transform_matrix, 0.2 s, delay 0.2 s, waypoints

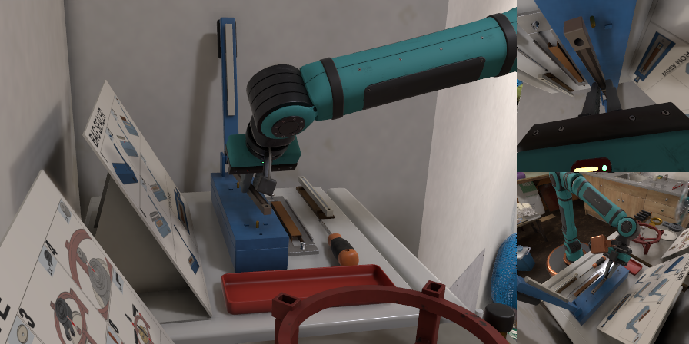R 666 -298 110, -4 -64 -77, 100 -7 0, 12. Camera 975 570 429, -33 -89 -31, -94 34 2
matrix: 0.049 0.998 -0.044 0.666 0.764 -0.066 -0.642 -0.298 -0.644 -0.002 -0.765 0.110; gripper: 0.012

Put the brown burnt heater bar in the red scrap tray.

matrix: -0.393 0.857 0.333 0.653 0.657 0.515 -0.550 -0.212 -0.644 0.003 -0.765 0.116; gripper: 0.009
